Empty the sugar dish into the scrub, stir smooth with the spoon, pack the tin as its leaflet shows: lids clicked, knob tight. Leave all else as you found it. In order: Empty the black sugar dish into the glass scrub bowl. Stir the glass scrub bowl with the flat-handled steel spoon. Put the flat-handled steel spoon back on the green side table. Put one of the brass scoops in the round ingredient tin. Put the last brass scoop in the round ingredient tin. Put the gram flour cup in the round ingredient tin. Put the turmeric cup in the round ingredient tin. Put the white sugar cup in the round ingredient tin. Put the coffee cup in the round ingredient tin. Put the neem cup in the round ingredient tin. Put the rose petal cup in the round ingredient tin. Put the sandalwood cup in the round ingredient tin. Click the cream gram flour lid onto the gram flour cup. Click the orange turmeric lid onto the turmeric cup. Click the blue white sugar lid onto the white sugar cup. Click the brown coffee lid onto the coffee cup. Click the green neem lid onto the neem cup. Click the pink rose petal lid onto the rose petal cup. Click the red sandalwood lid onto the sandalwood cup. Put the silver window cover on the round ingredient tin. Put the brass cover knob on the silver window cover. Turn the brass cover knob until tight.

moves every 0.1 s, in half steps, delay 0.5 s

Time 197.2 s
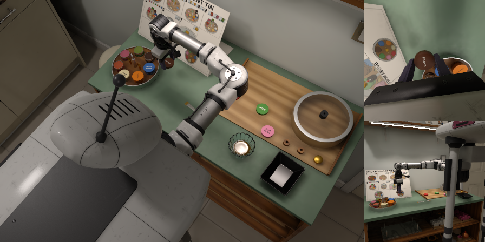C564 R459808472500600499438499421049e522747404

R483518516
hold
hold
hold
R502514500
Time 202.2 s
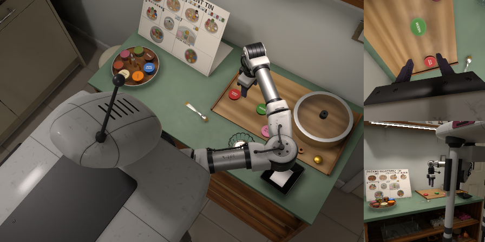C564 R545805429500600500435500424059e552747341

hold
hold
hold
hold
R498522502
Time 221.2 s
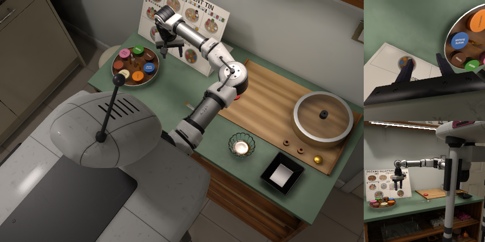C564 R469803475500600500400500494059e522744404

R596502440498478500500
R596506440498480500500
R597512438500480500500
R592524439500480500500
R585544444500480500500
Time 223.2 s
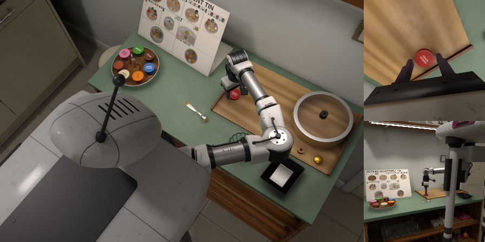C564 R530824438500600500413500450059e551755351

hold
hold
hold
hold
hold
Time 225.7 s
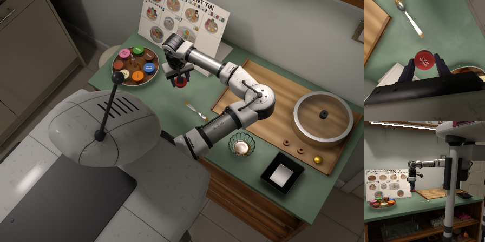C564 R472804443501600499407500464049e540743381

R401502550502508500500
R405500554502508500500
R406500556502508500500
R408502559502508500500
R410504561502508500500
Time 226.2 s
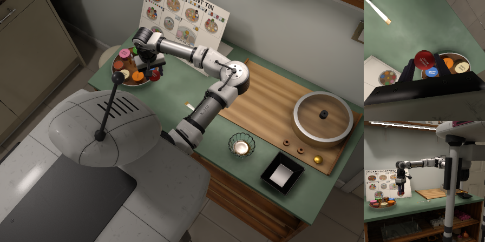C564 R445803453500600499404500471049e523742403

R412510561500508500500
R416518558500508500500
R441530542
R468538523502502500500
R488526510
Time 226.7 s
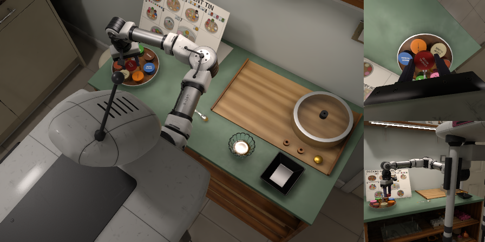C564 R420804468500600499402500479049e499742420

R497510504502500500500
hold
R502500500
R502504500
R500514502
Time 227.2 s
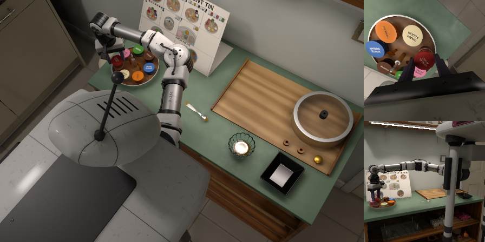C564 R404810479500600499401500483049e477747427

R500526502
R500532502
R500530500
R500528500
R500524500
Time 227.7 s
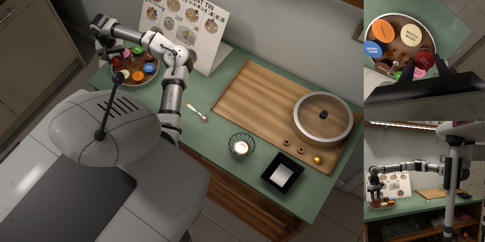C564 R404811479500600500401500483049e477747427

R500516500
hold
hold
R500504500
R500498500500500500510
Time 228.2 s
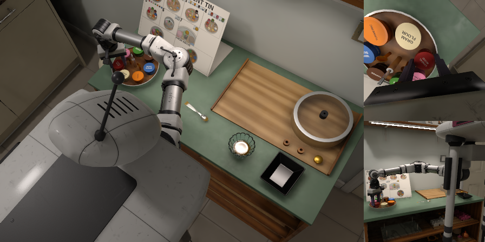C564 R404818479500600500401500483049e476751427

R500498500500500500507
hold
hold
R502492500
R504462501
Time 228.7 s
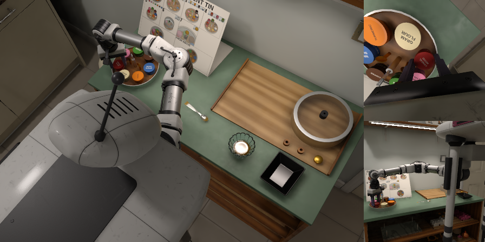C564 R404818479500600500401500483049e476751427

R507426497500500500484
R520404491
R539402484e539456486
R563418473
R583442462498498500500
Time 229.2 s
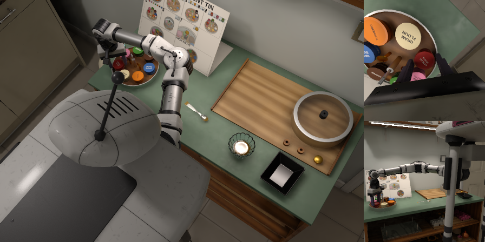C564 R404817479500600500401500483056e477751427

R598466456
R602488453498498500500
R607498452498496500500
R607500452
R606500454500498500500
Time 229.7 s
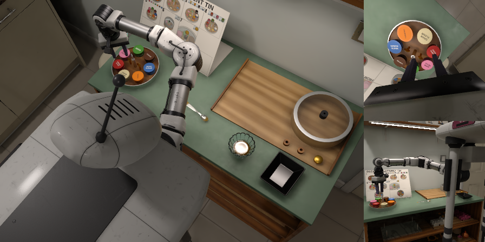C564 R414795475500600500401500483040e485740424

R606500454500498500500
R606502454498496500500e584508426
R606502456e576512425
R606500458498498500500
R608500458500498500500
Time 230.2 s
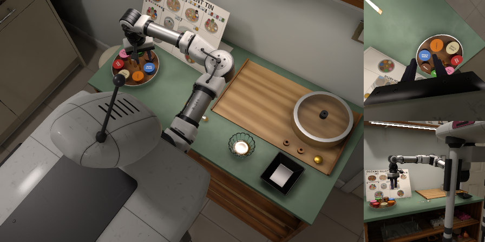C564 R441792462500600500402500481040e511736411

R608500458500498500500
R608500458498498500500
R608500458498496500500
R607500460
R607500462
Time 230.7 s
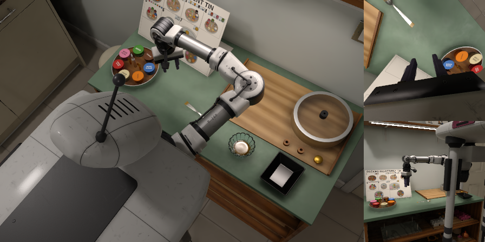C564 R469792450500600500402500478040e533738391

R607500462500498500500e525516415
R609500462e521518416
R609500462498498500500e516516422
R609500464498496498500
R609502464
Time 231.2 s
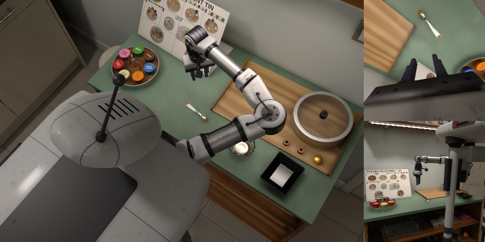C564 R497792439500600500403500476040e546740366

R611502464500498500500
R610500466500498500500
R610500466
R608500468498498498500
R610500468500496500500
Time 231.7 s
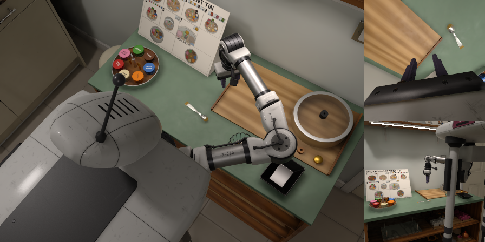C564 R526792429500600500404500473040e551743345

R610500468
R612502469500498500500
R610502470498498498500
R612500471498498498500
R612500471e502506512
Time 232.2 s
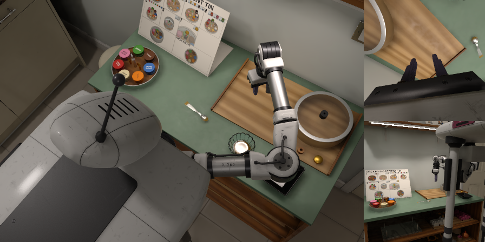C564 R555792420500600500404500471040e551745331

R612502471500498500500
R609510472500496498500
R605524476500496498500
R596540478
R567554486
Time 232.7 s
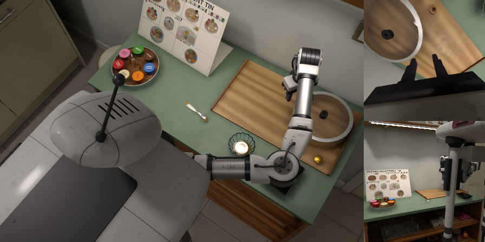C564 R584792412500600500405500469040e551745328

R537558494
R514538498
R504514501
hold
hold
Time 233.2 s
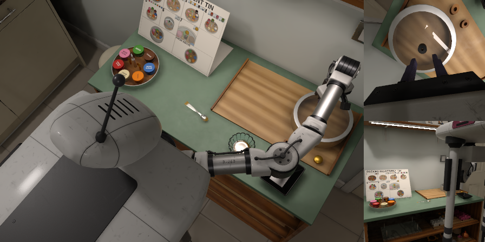C564 R611798404499600500406499467040e552748336

R492482497500498500500
R485468494
R483488493
R487520494
R494528497
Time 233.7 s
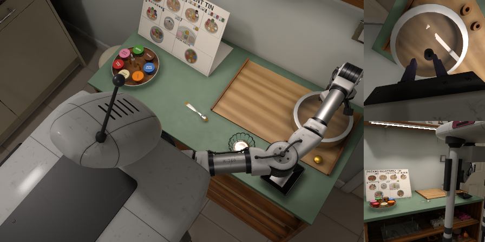C564 R614804403500600500406500467040e552752338

hold
hold
hold
R498514500
R498528500
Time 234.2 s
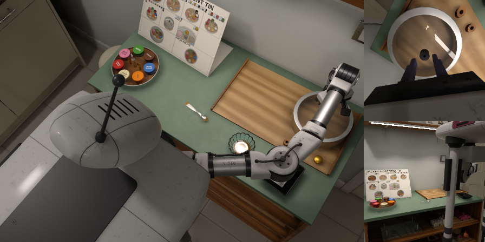C564 R611804402500600500406500466040e552751334

R500536498
R500530500
R500518500
R500508500
hold
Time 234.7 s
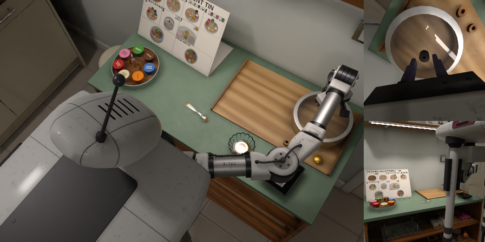C564 R610806402500600500406500466040e552752334

R500500500500500500475
hold
hold
hold
hold
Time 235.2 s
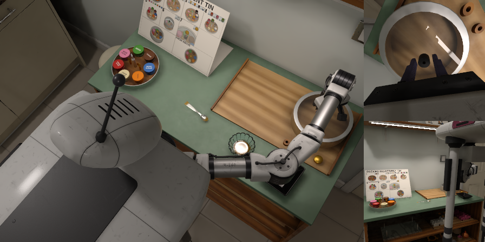C564 R611811402500600500406500466040e552755333

hold
R500494500
R496464501
R490428502500498500500
R475404506500494500500
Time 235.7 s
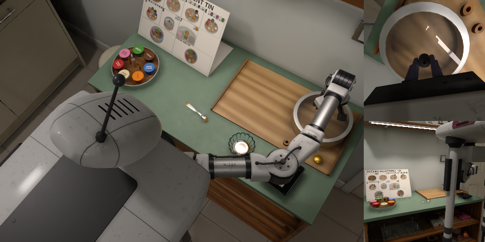C564 R611811402500600500406500466027e552755333

R456400511500488500500
R436414521500484500500
R419428524500480500500
R407446526500476502500e496482485
R400458529500474502500e497484491
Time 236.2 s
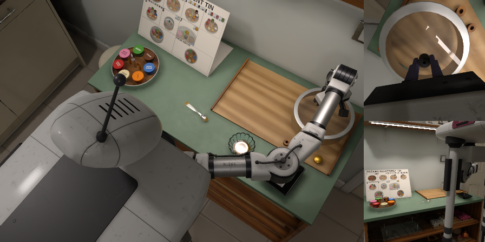C564 R609802402500600500406500465027e552752333

R396472533500474502500e493468491
R394480530500474500500e493462495
R392486530500472500500e496478501
R392492532500472502500e499490508
R392496534500472502500
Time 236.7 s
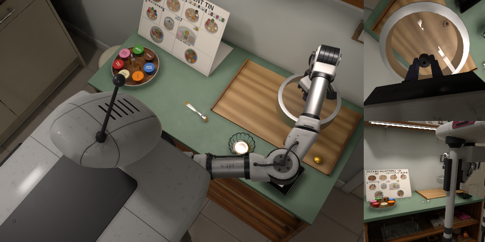C564 R589783408500600500414500449027e551742329

R392498534500472502500
R392498534502472502500
R394498534502474500500
R395498537500474500500
R393498538500472500500
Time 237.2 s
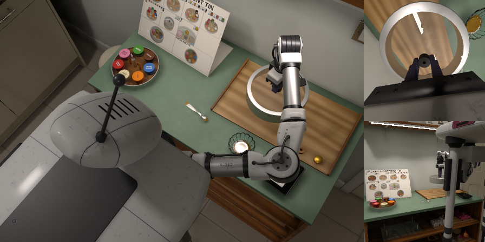C564 R562779417500600499429500430027e549736328

R395498539500472502500
R397498539500472502500
R397498541500472500500
R397498541500472500500
R396498543500474500500
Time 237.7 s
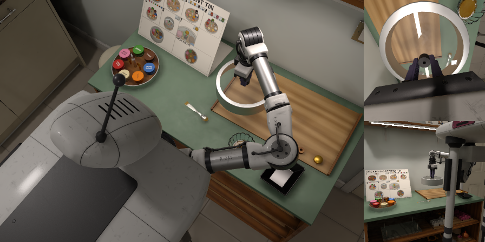C564 R534779426501600500448500415027e550735337

R398498543500474502500
R398498545502472500500
R400498547502472500500
R400498547500472500500
R400498547500472500500
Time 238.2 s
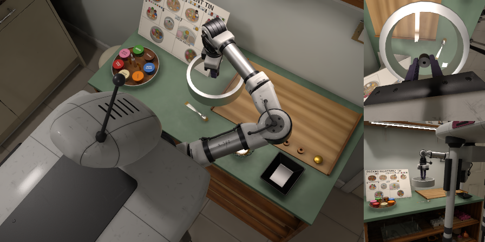C564 R507779437501600499471499404027e547733355

R401498550500474500500
R401498552500474500500
R401500552502472502500
R401502552502472500500
R403506552500474500500
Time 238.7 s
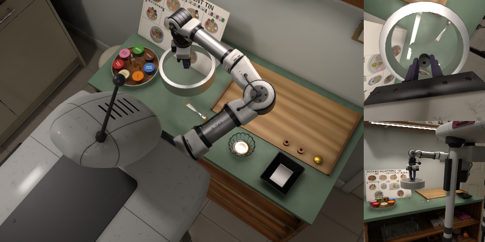C564 R480779449501600499496499400027e539731379

R401508552500474500500
R403514550502474500500
R403520550502474500500
R408532549500474500500
R416544544500476500500
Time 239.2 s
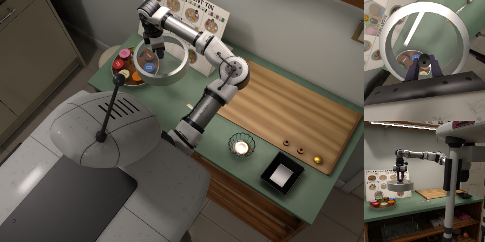C564 R454780463501600500521500402027e522731401

R441556531502482502500
R465556519502490502500
R487536508
R495512503
hold
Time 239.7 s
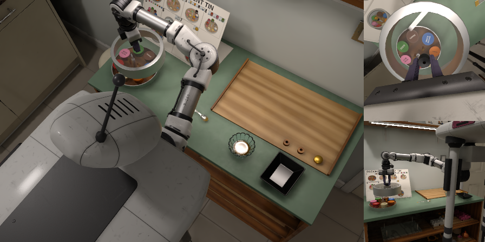C564 R429786476501600499543499410027e499735418

hold
R500506498
R498516498
R498522498
R498524500
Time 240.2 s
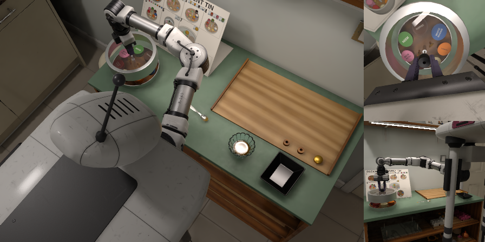C564 R422795480500600500549500413027e491741422

R500526500
R500528500
R500526498
R500524498
R500518500
